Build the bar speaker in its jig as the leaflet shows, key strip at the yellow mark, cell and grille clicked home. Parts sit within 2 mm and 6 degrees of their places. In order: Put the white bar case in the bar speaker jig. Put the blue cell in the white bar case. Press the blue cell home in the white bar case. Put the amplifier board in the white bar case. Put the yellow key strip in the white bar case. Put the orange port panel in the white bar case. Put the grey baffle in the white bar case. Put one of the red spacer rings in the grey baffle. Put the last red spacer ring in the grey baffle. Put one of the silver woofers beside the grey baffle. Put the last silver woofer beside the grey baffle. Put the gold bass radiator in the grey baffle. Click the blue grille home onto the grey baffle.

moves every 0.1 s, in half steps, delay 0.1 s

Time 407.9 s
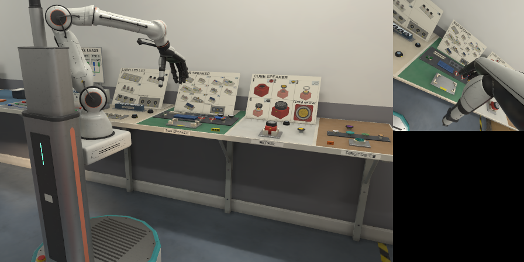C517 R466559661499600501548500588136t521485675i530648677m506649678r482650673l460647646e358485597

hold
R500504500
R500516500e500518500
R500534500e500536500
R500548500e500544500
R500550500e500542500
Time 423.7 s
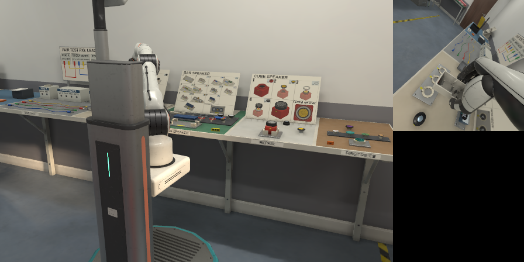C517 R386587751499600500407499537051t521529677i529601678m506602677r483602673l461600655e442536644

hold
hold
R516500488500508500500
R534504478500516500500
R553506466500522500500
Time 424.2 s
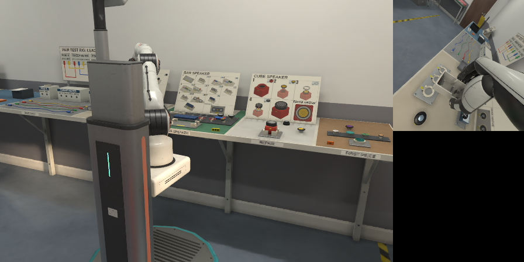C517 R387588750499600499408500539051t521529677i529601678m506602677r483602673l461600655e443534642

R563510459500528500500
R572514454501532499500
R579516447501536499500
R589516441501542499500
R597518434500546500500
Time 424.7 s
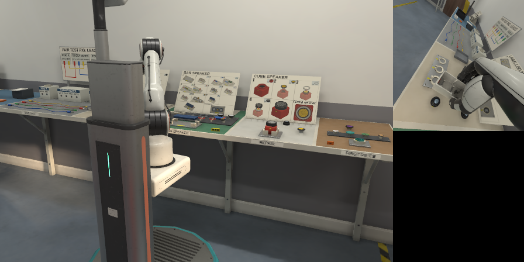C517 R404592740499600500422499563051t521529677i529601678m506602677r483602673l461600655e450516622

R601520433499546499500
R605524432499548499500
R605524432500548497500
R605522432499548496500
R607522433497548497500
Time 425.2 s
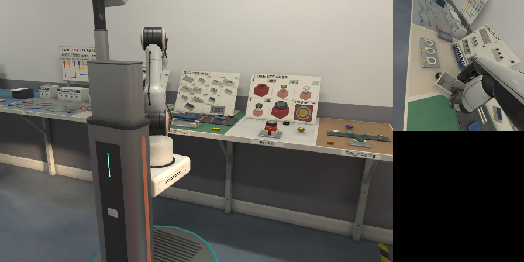C517 R429597724498600501453498588051t521529677i529601678m506602677r483602673l461600655e456505595

R605522435497548497500
R605524435497548497500
R607522433499548496500
R605522435499548496500
R601522436497548497500
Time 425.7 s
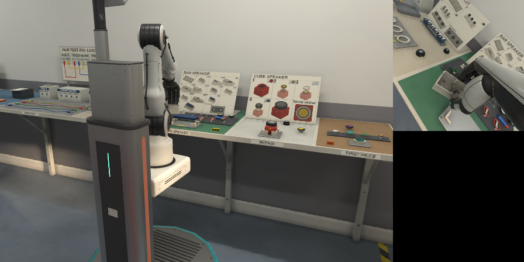C517 R460605705498600502503498600051t521529677i529601678m506602677r483601673l461600655e456504575

R595522441496544496500
R573516456496532496500
R548508473496522496500
R526502487
R512500495
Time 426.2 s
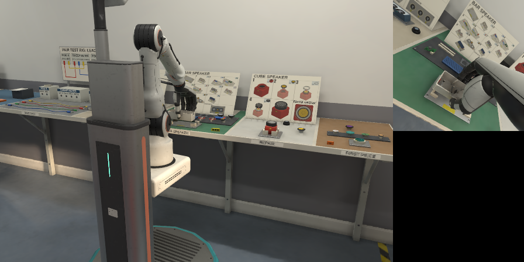C517 R481610691498600502537499593051t521529677i529601678m506602677r483601673l461600655e454504566

hold
hold
hold
hold
hold
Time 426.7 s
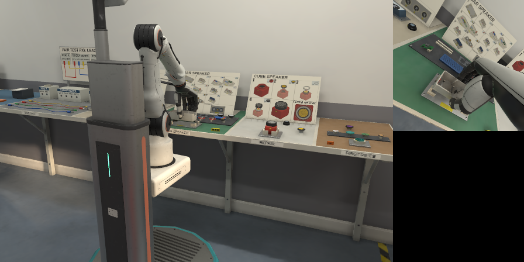C517 R483610691500600500538500592051t521529677i529601678m506602677r483601673l461600655e454504566

R500500503
hold
hold
hold
R504500496t501519496i500490498r499497499
R506506495497502500500
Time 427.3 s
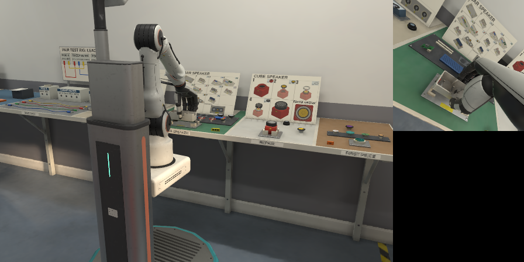C517 R483611691500600500538500592051t521529677i529601678m506602677r483601673l461600655e454504567

R505512493
R503516494
R503518497
R501518499
R500518497
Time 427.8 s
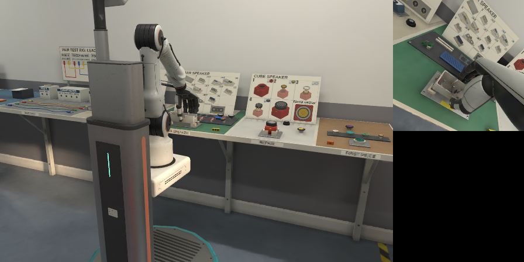C517 R484614690500600499539501592051t521529676i529601678m506602677r482601673l461600655e455504568

R500514497
R500510497499500499500
hold
hold
R500504497
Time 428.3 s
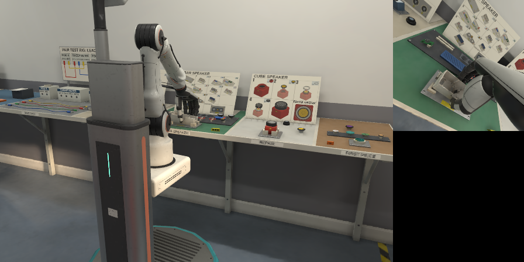C517 R484616690501600499539501592051t520529676i529601678m506602678r482601673l461600655e455504569

R499500499497500497500
R499494499497500494500
R497490500498500491500
R496494498498500491500
R497500500496500490500
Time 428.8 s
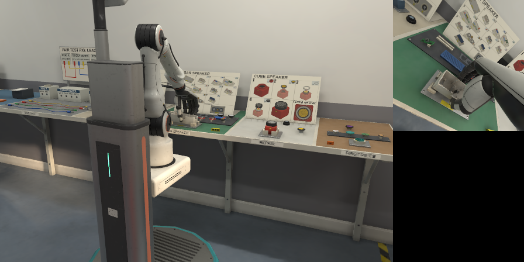C517 R484615690504600497539501592051t521529676i529601678m506602678r482601673l461600655e455504569

R499508499
R499512499
R499512499499500499500
R499510499
hold
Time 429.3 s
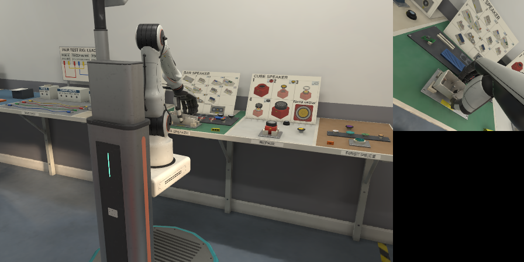C517 R484616690509600496539500592051t520529676i529601678m505602678r482601673l461600655e456504570

hold
R500506497
R500504497
R500504494500498500500
hold
hold
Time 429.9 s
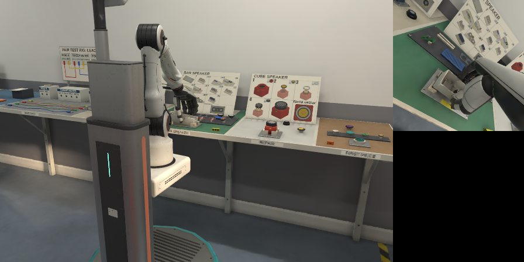C517 R484616690509599496538500592051t520529676i529601678m505602678r482601673l461600655e456504570

R500502497
R500502497
R499502499
R499502499
R500502500
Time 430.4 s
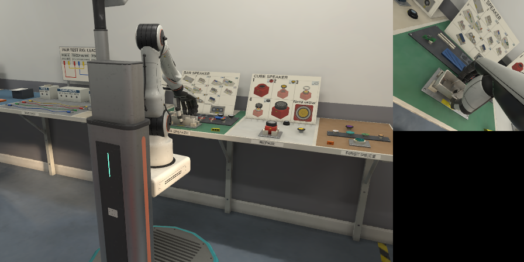C517 R484616690509599496538500593051t521530676i529602678m506602678r482601673l461600655e456504570

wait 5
R500500497
hold
hold
R500502497t501514498i500492499r501499500
Rt500505500i500497500m500498500r500499500
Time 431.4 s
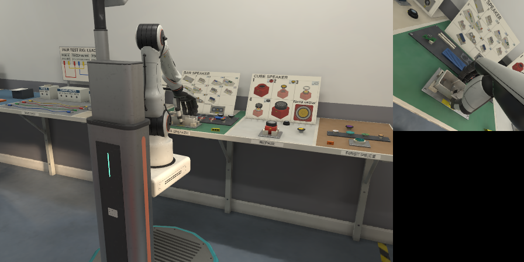C517 R483617690509599496538500593051t521530676i529602678m506602678r482601672l461600655e456504570

Rt500499500i500501500m500501500r500501500l500501500
Rt500499500m500501500l500502500
Rt500498500i500502500m500502500r500502500l500503500
Rt500498500i500502500m500502500r500502500l500503500
Rt500494500i500506500m500506500r500508500l500507500
Rt500492500i500509500m500509500r500510500l500513500
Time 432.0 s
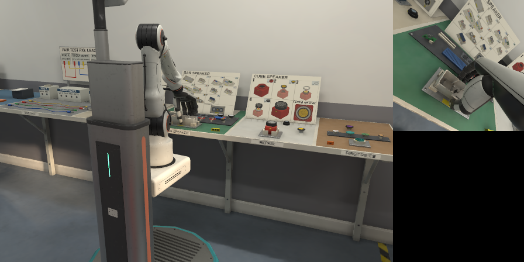C517 R483617690509599496538501592056t521527677i530605678m505605678r482604673l461603655e456504570

Ri500507500m500507500l500512500
Rt501497500
hold
hold
R500496500
R500490500
